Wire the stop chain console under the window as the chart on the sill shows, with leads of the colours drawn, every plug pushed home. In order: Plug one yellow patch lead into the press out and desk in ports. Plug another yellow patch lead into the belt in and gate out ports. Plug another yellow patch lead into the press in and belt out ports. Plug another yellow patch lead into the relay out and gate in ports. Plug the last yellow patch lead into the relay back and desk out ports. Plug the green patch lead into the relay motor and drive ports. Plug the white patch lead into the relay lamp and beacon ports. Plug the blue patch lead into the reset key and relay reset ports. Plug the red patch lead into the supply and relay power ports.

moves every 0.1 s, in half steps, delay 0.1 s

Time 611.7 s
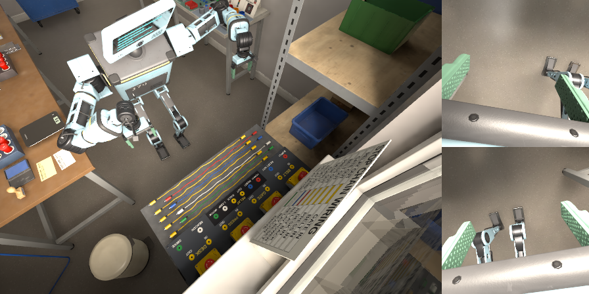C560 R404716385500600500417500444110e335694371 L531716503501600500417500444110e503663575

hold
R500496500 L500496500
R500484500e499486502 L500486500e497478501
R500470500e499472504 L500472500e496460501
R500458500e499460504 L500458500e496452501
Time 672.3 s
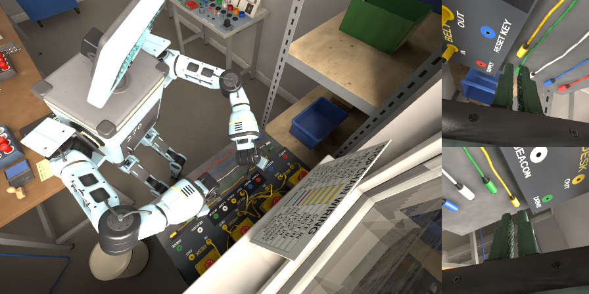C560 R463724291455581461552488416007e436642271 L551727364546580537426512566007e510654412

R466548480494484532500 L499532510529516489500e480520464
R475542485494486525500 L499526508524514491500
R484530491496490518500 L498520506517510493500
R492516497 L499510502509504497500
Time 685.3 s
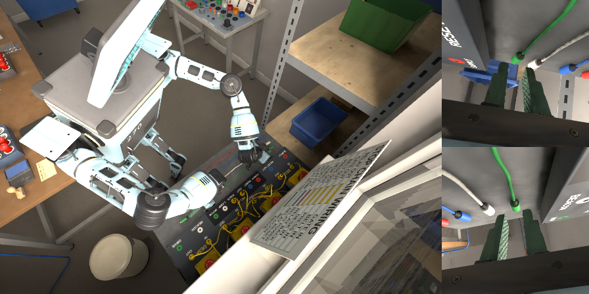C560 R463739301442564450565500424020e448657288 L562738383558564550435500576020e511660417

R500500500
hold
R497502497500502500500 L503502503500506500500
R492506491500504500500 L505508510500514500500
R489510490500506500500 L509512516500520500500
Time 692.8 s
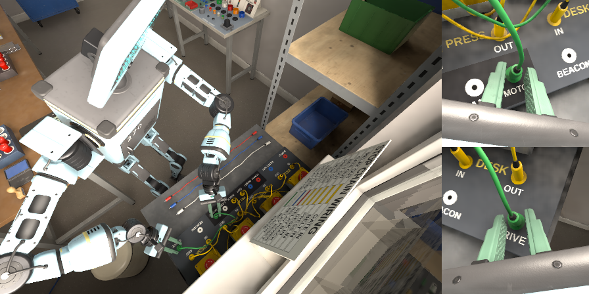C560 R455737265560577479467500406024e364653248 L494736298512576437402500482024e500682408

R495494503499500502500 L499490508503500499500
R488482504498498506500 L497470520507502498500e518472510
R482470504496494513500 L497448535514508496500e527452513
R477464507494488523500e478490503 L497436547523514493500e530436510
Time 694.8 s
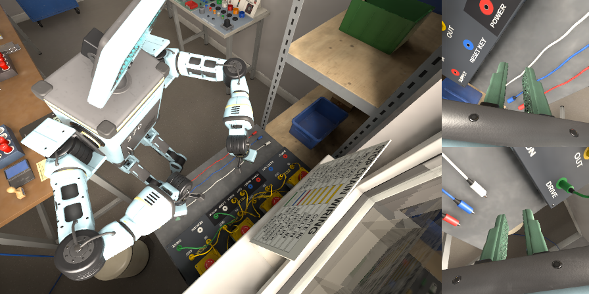C560 R454720296479593471532479408020e416641256 L534720360531594516414521547020e514649425

R514524540495484534500 L559504568532516487500e502486507
R513530538493482534500 L558508568532516487500
R510536533494482532500 L556520567531518489500
R508540528494484532500 L552534566531518489500
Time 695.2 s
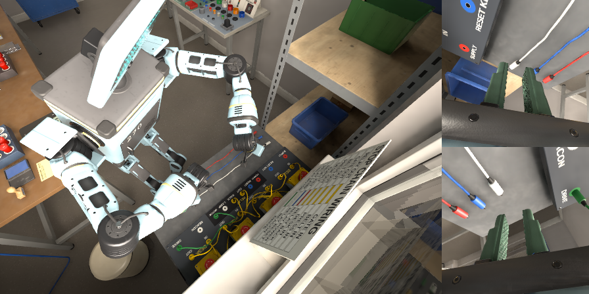C560 R458725305460584464548485414020e433646269 L546721375542585533423515562020e515647427

R505544523494484532500 L546548559532516487500
R503546518494482532500 L537560552532516487500
R502544513494484530500 L530560544529516489500
R501536511496488526500 L523552533524514491500
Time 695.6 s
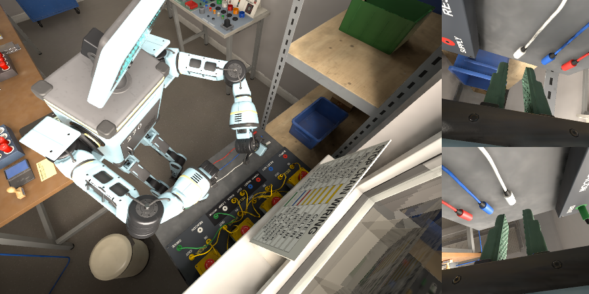C560 R459735309446571454561495421020e444656281 L556732387554571545432505573020e515652427

R502522507497492516500 L515534520515510494500
R501510503 L506516508508504496500
hold
R498502499
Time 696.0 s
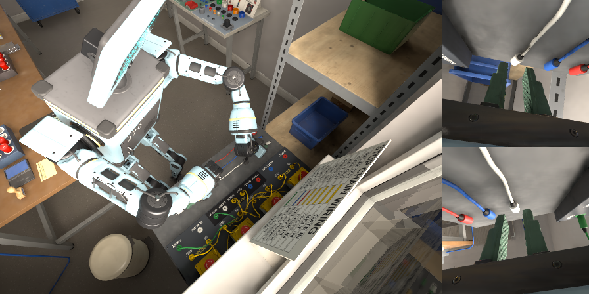C560 R459739310442565450565500424020e448662289 L559738391559564549436500577020e514658425

hold
R500500500
R498500499 L501500503
R492504493 L506504508499508502500
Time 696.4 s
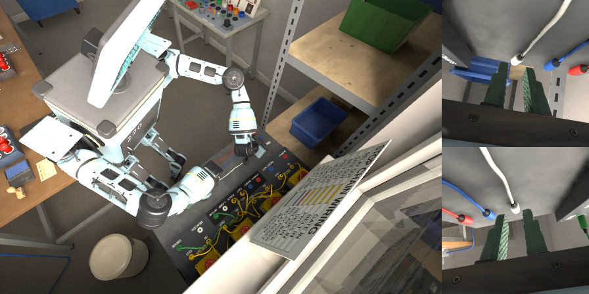C560 R459739310442565451565500424020e448662289 L559738391559564549436500577020e514658425

R485508489499502502500 L510510514499516502500e506506534
R481508487499504502500 L511510516500520500500e506512544
R479510487499504502500e492498487 L513512519500520500500
R477516482 L521516520
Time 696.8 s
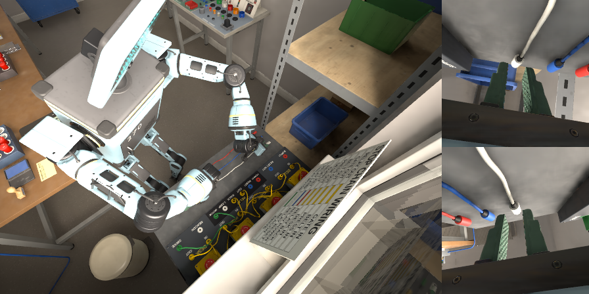C560 R455741308441564451563500423020e446663287 L561740394564565542445500584020e515659431

R475522479 L528522518
R480522483 L521524513
R491516491 L513516506
R497510497 L505510504
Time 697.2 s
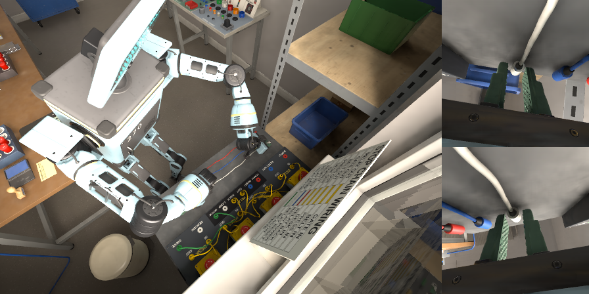C560 R451745304440564452563500422020e444664284 L565744397565565540448500585020e515661434

R498504499
hold
R498504499500500500480 L500502500500500500480
hold
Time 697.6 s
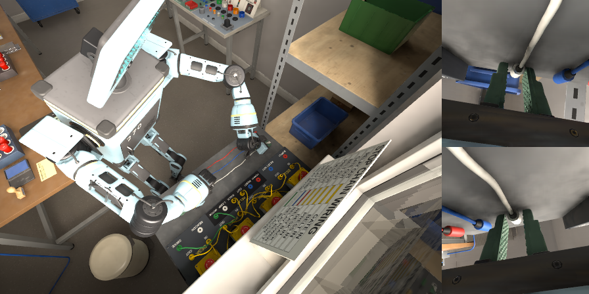C560 R451745304440564451563500422020e444664284 L566745397565565540448500585020e515662434

hold
hold
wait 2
R503486499503504492500 L492478493492496504500
R508466501504508482500 L482452484485490508500
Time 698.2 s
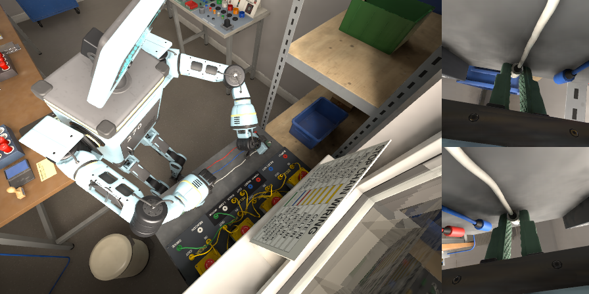C560 R451745304440564452563500422012e444664284 L565745397565565539448501585012e515662434

R512444502504512474500 L474424470477484511500
R514434503506516470500 L468412464472482514500
R516430503506518468500e470434456 L468404462470482513500
R516430503506516468500 L466406461470480513500
